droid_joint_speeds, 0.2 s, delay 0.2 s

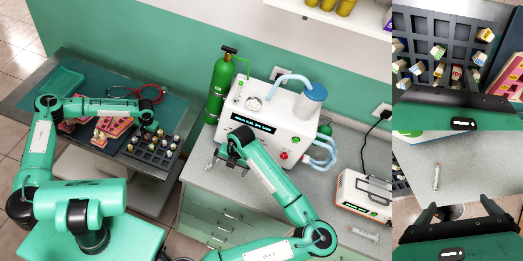R joints 105 55 -88 114 -77 99 -121, 512 -265 257, 0 0 -100, 0 -100 0, 110. L joints 88 33 -99 89 88 -80 -125, 635 157 47, -1 0 -100, 3 100 0, 33. Torso joints 530. Camera -79 -243 1248, 57 13 -81, 36 -93 11

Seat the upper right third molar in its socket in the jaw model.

[0.00, 0.00, 0.00, 0.00, 0.00, 0.00, 0.00, 0.00, 0.00, 0.00, 0.00, 0.00, 0.00, 0.00, 0.00, 0.70, 0.000]
